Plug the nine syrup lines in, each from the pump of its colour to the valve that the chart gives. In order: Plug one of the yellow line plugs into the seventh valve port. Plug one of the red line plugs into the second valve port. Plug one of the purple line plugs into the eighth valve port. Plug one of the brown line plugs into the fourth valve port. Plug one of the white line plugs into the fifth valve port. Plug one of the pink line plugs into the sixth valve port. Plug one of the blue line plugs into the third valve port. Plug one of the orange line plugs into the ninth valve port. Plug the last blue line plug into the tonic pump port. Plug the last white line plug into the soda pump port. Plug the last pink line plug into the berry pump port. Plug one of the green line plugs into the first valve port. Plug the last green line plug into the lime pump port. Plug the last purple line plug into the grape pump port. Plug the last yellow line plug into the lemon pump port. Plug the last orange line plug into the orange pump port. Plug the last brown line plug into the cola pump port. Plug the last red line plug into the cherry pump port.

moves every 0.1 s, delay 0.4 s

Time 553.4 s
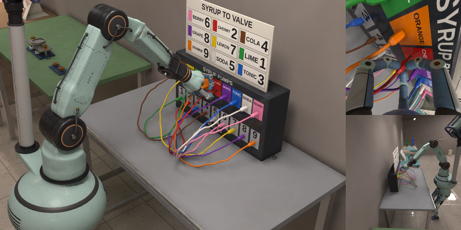C532 R537725659566568532574447459014t500484632i512506632m487508632e448625595

R502500502
R503500502
Rt500507496i492497494m510494494
Rt500508496i491496494m511493493
Rt500509495i490495493m512493492
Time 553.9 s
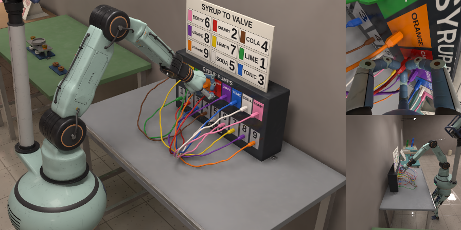C532 R539725660566568532574447459014t500484632i512506632m487508632e449625595

Rt500510494i492495495m513491490
hold
Rm514491490
R502500502500499499500t500511494
R503500503
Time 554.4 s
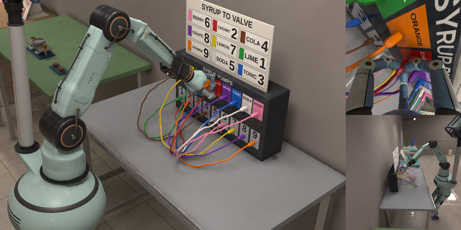C532 R539725660566568532574447459011t500484633i508505628m487508633e449626596

R503500503501500499500
R504500504502500498500
R504500504
R504499503501499498500
R504500503
